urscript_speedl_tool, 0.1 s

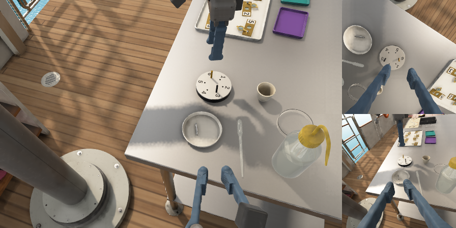R 47 447 138, -1 50 87, 100 0 1, 22. L 79 497 487, 0 100 0, -3 0 100, 40. Camera 640, -5 86 51, 100 6 0

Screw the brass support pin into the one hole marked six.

speedl(in_tool([0.000, 0.000, 0.000, 0.00, 0.00, 0.00]), a=5) # right
rq_move(210) # right
speedl(in_tool([0.000, 0.000, 0.000, 0.00, 0.00, 0.00]), a=5) # left
rq_move(173) # left
